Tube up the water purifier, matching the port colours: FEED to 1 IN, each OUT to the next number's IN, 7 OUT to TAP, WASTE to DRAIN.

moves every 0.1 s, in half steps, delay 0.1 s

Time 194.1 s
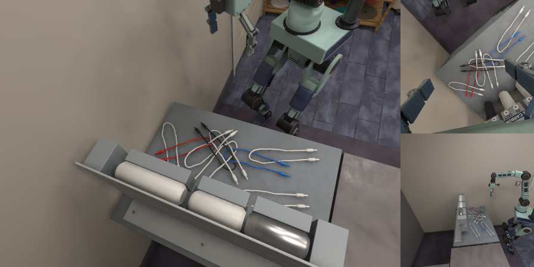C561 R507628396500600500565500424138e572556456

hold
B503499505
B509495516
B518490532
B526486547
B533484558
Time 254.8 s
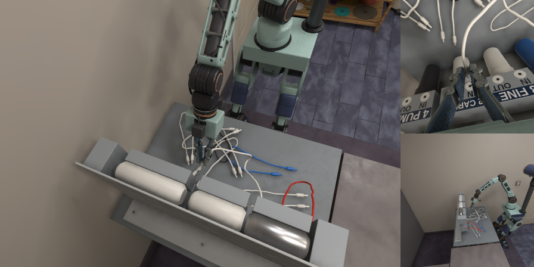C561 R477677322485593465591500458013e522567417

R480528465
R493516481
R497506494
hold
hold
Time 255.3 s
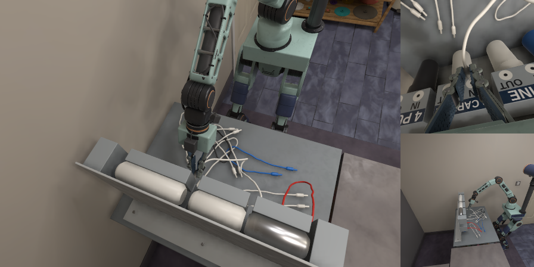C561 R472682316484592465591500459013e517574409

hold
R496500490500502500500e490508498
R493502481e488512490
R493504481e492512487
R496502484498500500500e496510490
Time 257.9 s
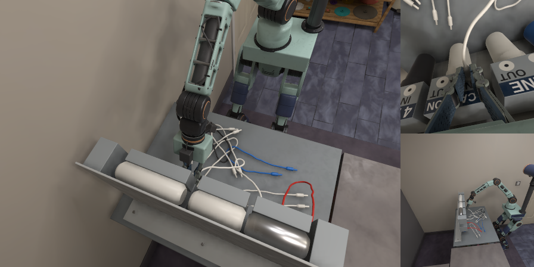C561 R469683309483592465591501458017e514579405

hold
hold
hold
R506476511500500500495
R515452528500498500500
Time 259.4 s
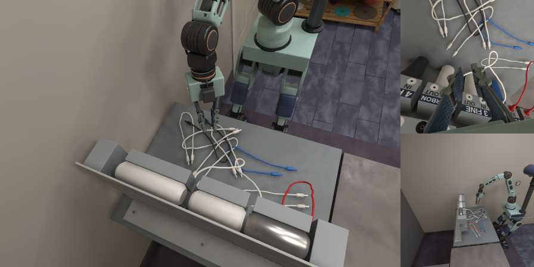C561 R487662348498597475596509527021e527559435

R529532570512446498500
R526542563510446498500
R523556557508446497500
R520564550505446495500
R517570542505448495500
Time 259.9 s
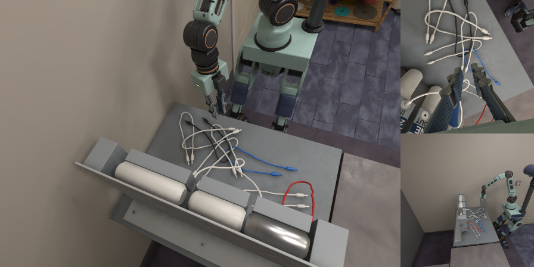C561 R493672365508598484574505568021e528558440

R516576538505446495500e441522495
R515578534501448496500
R513582532499450494500
R515588532501452494500
R513594530501454494500
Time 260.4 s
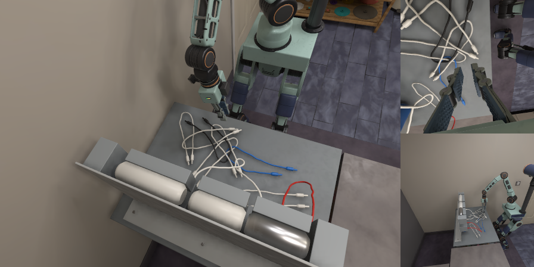C561 R498695376520598494528500596021e512565438

R514592524499464494500
R513586518497476496500
R509568509
R507548503500498500500
R504526501
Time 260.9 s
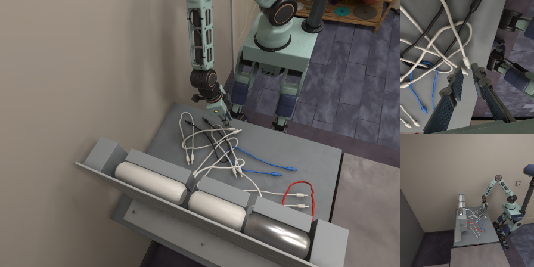C561 R502718381525597499504500600021e496578432

hold
R500500500
hold
R500504500
R502524500500500502500
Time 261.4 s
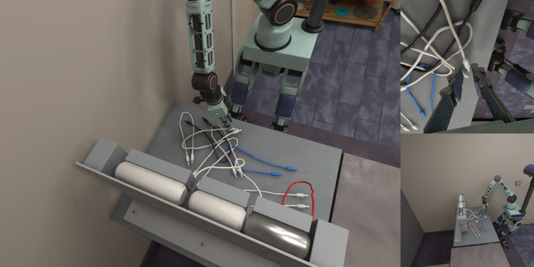C561 R502720381525597499504500600021e494580430

R504546499500498502500
R506546497
R504532499
R502520500
R500514500
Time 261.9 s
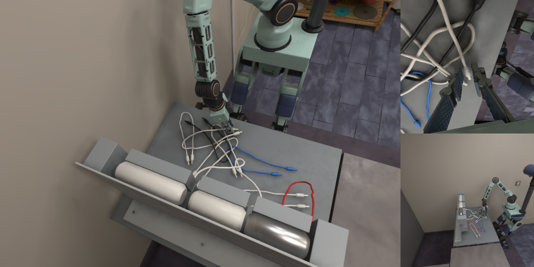C561 R503729380524597500503500600021e491585425

hold
hold
R500500500500500502479
hold
hold
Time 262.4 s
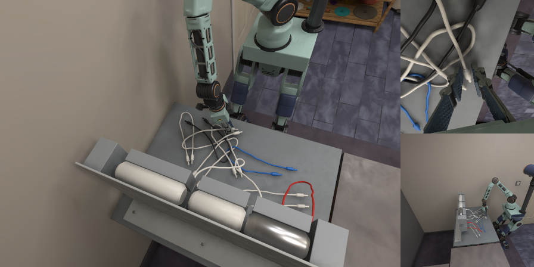C561 R503731380523597500503500600018e491586424

hold
hold
hold
hold
hold
R498472500
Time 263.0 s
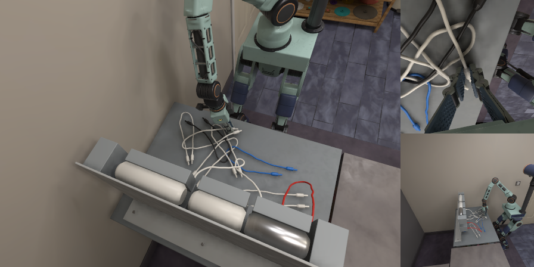C561 R503731380523597500503500600013e491586423

R492442499
R481414497500502500500
R473400494500506498500
R466394489500516500500
R461398486501530504500
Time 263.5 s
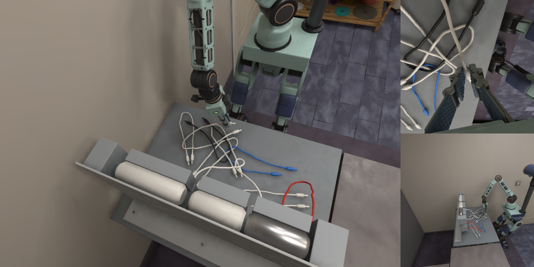C561 R499714380523597499505500600013e497576433

R459404484503538506500
R457408482503542506500
R455410483501544504500
R455412483499546504500
R455414483499546504500
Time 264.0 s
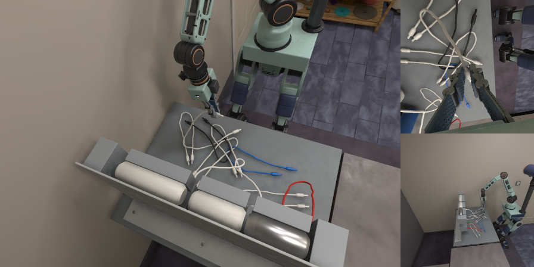C561 R489690376517598494535500594013e512564440

R457416482499546504500
R457418484496548503500
R457418484496548503500
R457420484496548503500
R459420484494548501500
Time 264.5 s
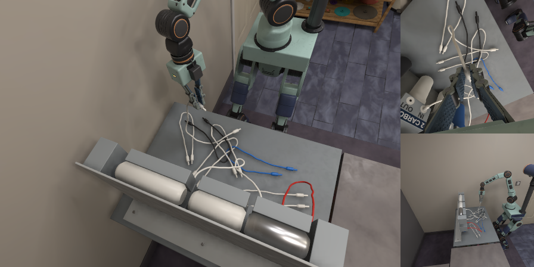C561 R477666372509599486572504569013e523559443

R457420484492548501500
R457418484492548501500
R459420484492546499500
R459418484492546499500
R457418484490546498500
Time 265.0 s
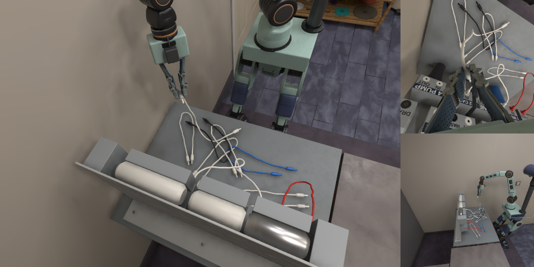C561 R465644367499597478595507530013e528558443

R457418482490544498500
R455416483490542498500
R453412483489542496500
R453410483487540496500
R453408483487538496500
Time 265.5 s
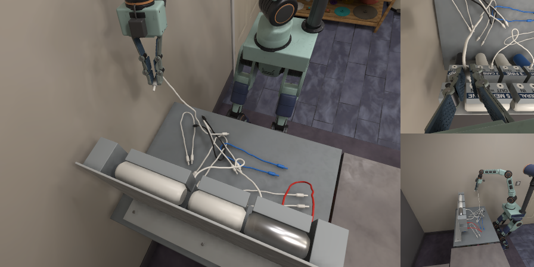C561 R452618362490595470598505483013e525559441

R457414484491530497500
R459424484494522499500
R468438487496512499500
R476456492
R487478494
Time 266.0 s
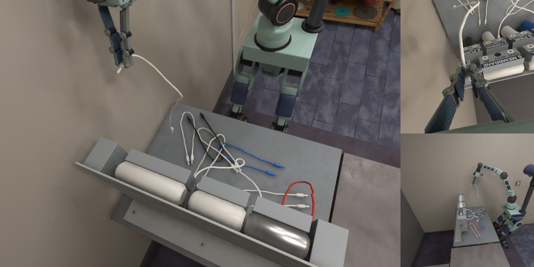C561 R442597359485593466591500459013e514565434

hold
hold
hold
hold
hold
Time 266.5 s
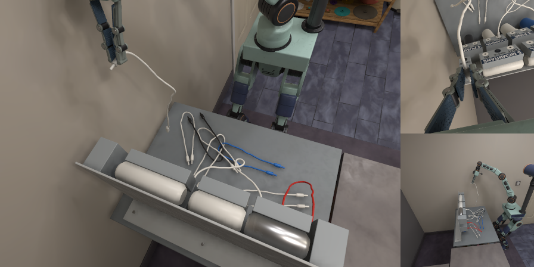C561 R439593358485593466591500459013e511567431

hold
hold
hold
hold
hold
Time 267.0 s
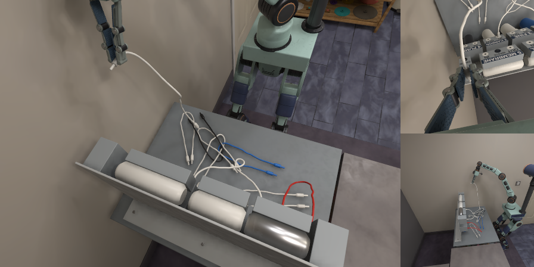C561 R439593358485593466591500459013e511567431

hold
hold
hold
hold
hold
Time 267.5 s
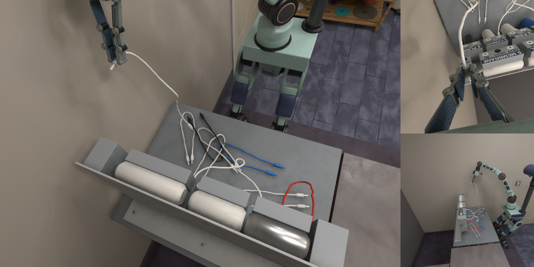C561 R439593358485593466591500459013e511567431

hold
hold
hold
hold
hold
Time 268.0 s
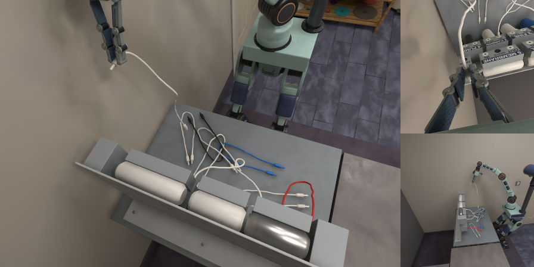C561 R439593358485593466591500459013e511567431

hold
hold
hold
hold
hold
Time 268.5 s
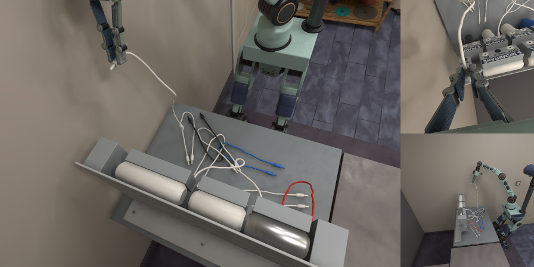C561 R439593358485593466591500459013e511567431

hold
hold
hold
hold
hold
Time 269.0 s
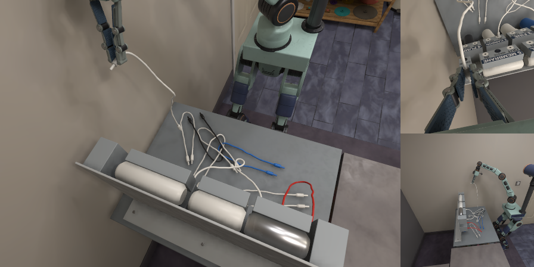C561 R439593358485593466591500459013e511567431

hold
hold
hold
hold
hold
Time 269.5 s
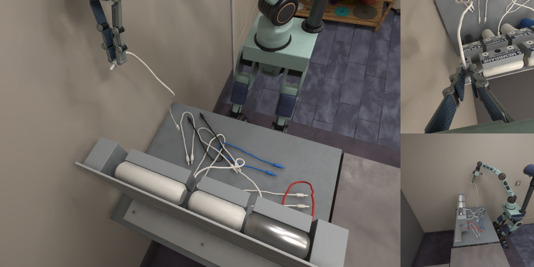C561 R439593358485593466591500459013e511567431

hold
hold
hold
hold
hold
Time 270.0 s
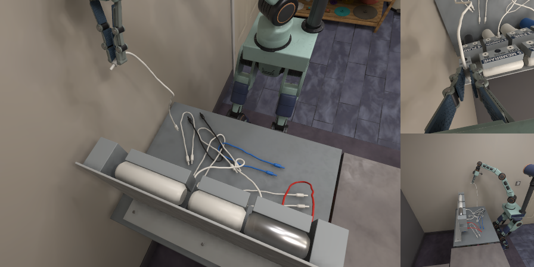C561 R439593358485593466591500459013e511567431

hold
hold
hold
hold
hold
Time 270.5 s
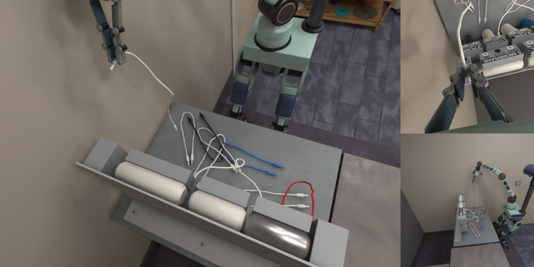C561 R439593358485593466591500459013e511567431

hold
hold
hold
hold
hold
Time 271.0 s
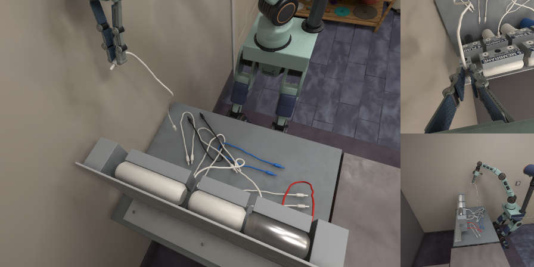C561 R439593358485593466591500459013e511567431

hold
hold
hold
hold
hold
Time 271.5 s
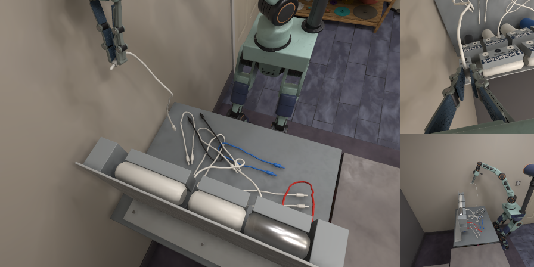C561 R439593358485593466591500459013e511567431

R500504500
R501526492
R501554484
R506584475
R513604470
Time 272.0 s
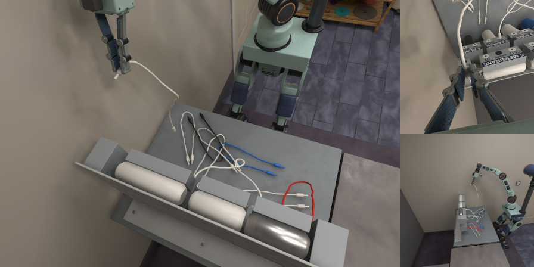C561 R439599356485593466591500459013e513566432

R525610468e521486515
R535610466
R540608470
R542606469
R542604469
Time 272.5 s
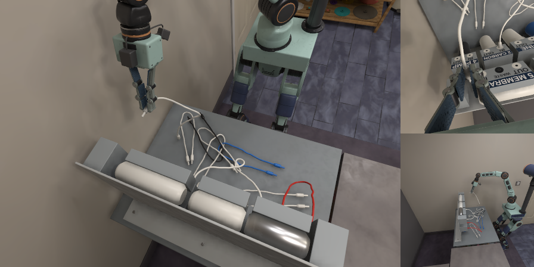C561 R447629347485593466591500459013e518563435

R544606469
R541604467
R539604466
R534608458
R523604452
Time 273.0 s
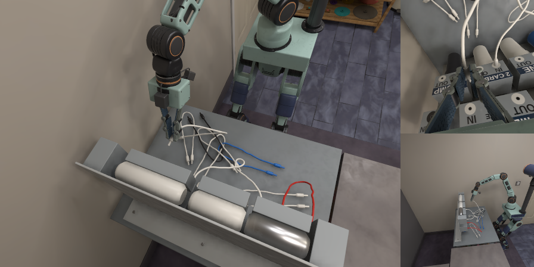C561 R459661337485593466591500459013e517564429

R510592448
R498576446
R489554453
R487534466
R491514481
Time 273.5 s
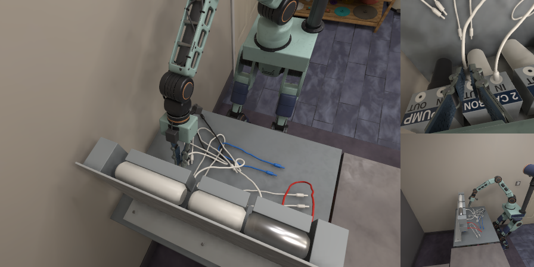C561 R460681324485593466591500459013e510575415

R497504494
hold
hold
hold
hold
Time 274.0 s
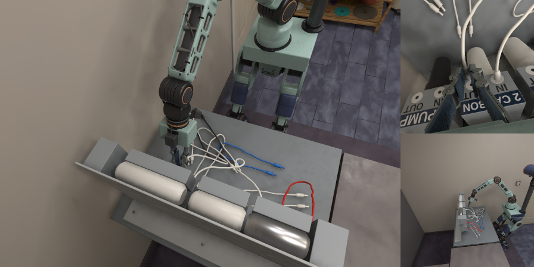C561 R459683322485593466591500459013e508577413

hold
hold
hold
hold
hold
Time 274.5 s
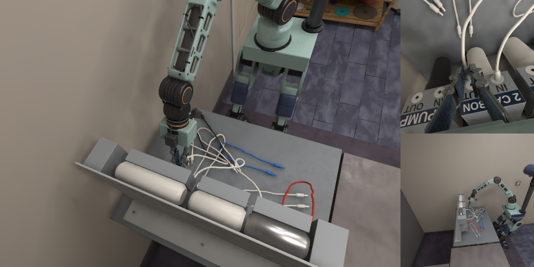C561 R459683322485593466591500459013e508577413

R495500491
R491502483
R491502481
R494500485
R494500489
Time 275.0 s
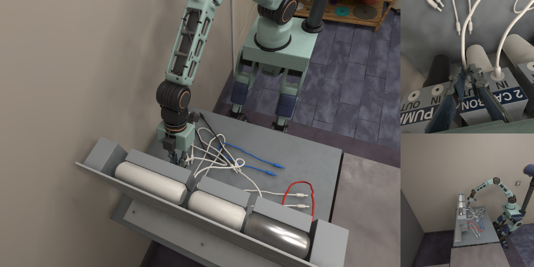C561 R457683319485593466591500459013e507579411

R494500489
hold
hold
hold
hold
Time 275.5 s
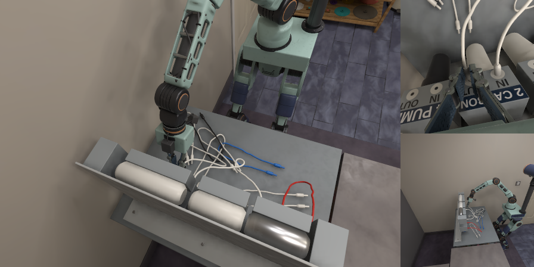C561 R457683318485593467591500459013e507580410

R494500487
R491500479
R488500474
R487500472
R484500462
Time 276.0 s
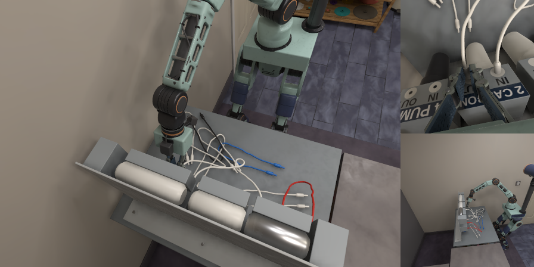C561 R456683316486594468591500459013e506582408

R481500456
R482500462
R485500466
R488500476
R494500487
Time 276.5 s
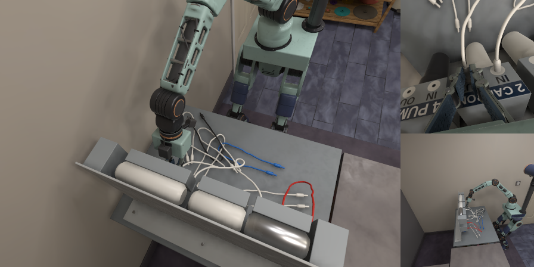C561 R456683315486594469591500459013e505584406

R497500496
R500500502
R500498500
R497498496498500500513
hold
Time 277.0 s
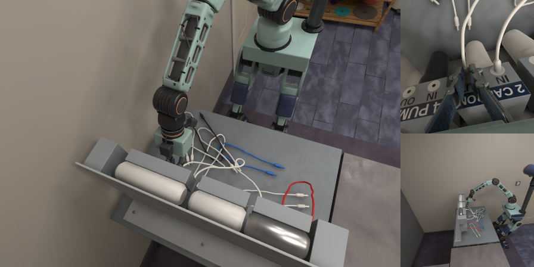C561 R456684315485593466591500459013e506582408

hold
hold
hold
hold
R504476512e503486518
R510456527500504500500
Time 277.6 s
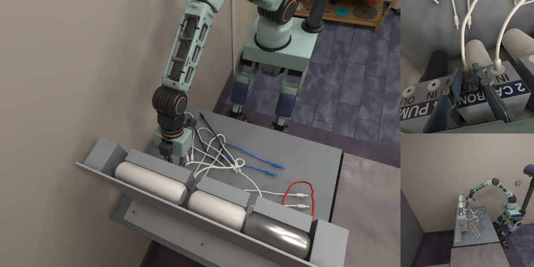C561 R455683315485593466591500459026e506582408

R512468553503518495500
R515496571508534489500
R511518569512544486500
R508530562514548488500
R504536554515550490500
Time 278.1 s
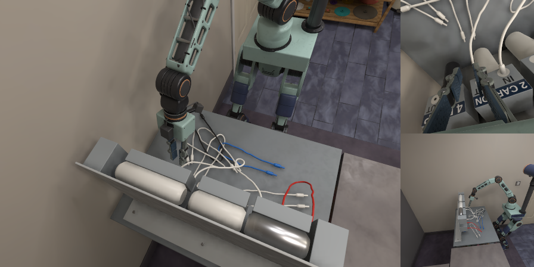C561 R458679329484595474579497439026e512574414

R500536551513552492500
R496536549513552494500
R493536548515552494500
R489536546516554496500
R487536545514554500500
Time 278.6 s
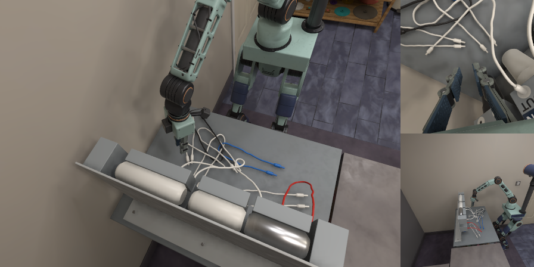C561 R458689343484598494541502409026e516576408

R484534541513554504500
R480534542513552504500
R478538542515552506500
R476542542513552508500
R480546540512550510500
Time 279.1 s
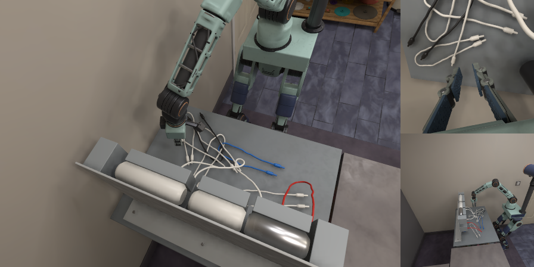C561 R453698355484597516491514401026e516583398

R482550539512550512500
R485558533512544512500e488550463
R490562528510534511500
R493556521505520507500
R498544514
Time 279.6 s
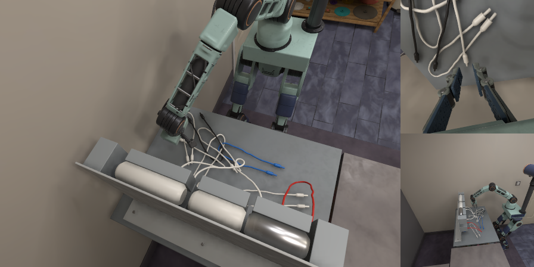C561 R449713365485593533449521416026e513596389

R499524508
hold
R500500500
hold
R500504500
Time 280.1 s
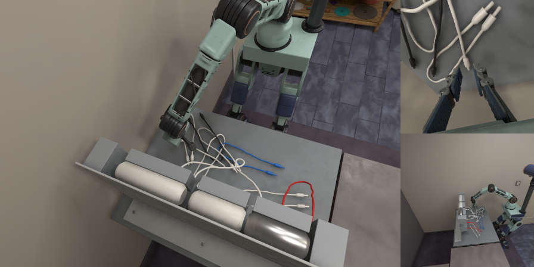C561 R448719367484593534447521418026e512599387

R499526508500502500500
R500550514500506500500
R500548514
R499532508
R499520504
